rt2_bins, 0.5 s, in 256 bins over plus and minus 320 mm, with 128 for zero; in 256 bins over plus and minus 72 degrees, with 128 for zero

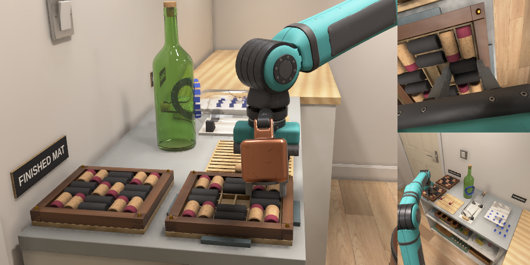R 534 658 42, 0 0 -100, -98 -21 0, 49. Camera 338 1398 405, 38 -87 -32, -92 -39 -3

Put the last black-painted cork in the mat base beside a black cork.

0 128 128 128 129 128 128 107
